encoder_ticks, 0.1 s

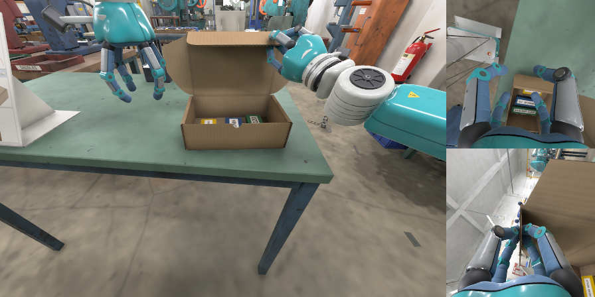R joints 31 31 -43 97 -69 -25 -34, 596 -117 217, 88 42 25, -9 64 -76, 1, tips 0 -7 122, 7 0 123, 0 7 122, -8 0 122. L joints 76 43 -69 93 85 -90 -57, 479 154 151, 0 1 -100, 52 85 1, 59, tips 0 36 123, 36 0 123, 0 -36 123, -36 0 123. Torso joints 485. Base. Head 0 40. Camera 161 0 268, 77 0 -64, 0 -100 0
2395,2401,1560,3148,1261,1766,1659,1,0,-7,122,7,0,123,0,7,122,-8,0,122,2914,2534,1269,3108,3010,1022,1402,59,0,36,123,36,0,123,0,-36,123,-36,0,123,485,0,0,2048,2048,2503

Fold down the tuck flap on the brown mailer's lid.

2412,2383,1521,3049,966,1707,1913,0,0,16,104,-28,0,90,0,-26,91,26,0,92,2914,2532,1268,3104,3010,1022,1400,59,0,36,123,36,0,123,0,-36,123,-36,0,123,485,0,0,2048,2047,2502
